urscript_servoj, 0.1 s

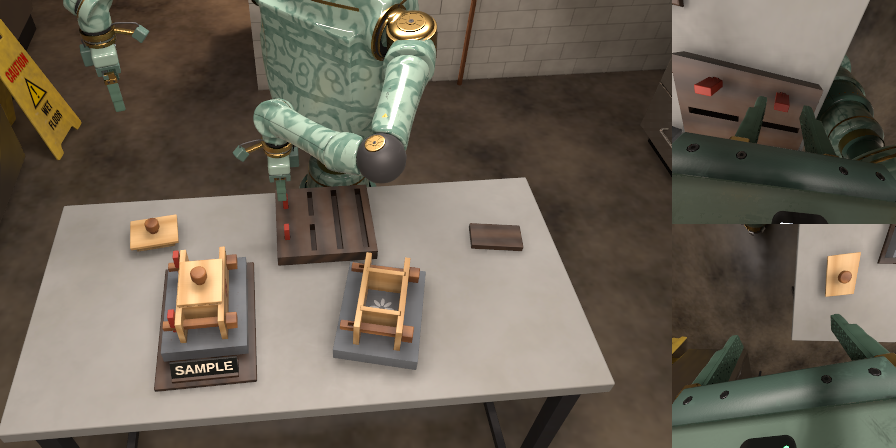R joints 120 44 -107 96 -107 109 -135, 481 -236 1169, 0 0 -100, 51 86 0, 110. L joints 83 30 -102 125 -138 98 23, 319 90 951, 0 0 -100, -70 -72 0, 43. Torso joints 393. Base. Camera 1038 862 1968, -52 -43 -74, -64 77 0
servoj([2.0947, 0.7651, -1.8627, 1.6808, -1.8669, 1.8998, -2.3523]) # right
rq_move(0) # right
servoj([1.4484, 0.5310, -1.7786, 2.1811, -2.4156, 1.7077, 0.3998]) # left
rq_move(156) # left
set_torso([0.393])
set_base([0.000, 0.000, 0.0000])

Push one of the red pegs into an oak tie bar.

servoj([1.4147, 0.5366, -1.7957, 2.1645, -2.4437, 1.6752, 0.4025]) # left
set_base([0.000, 0.000, 0.0003])
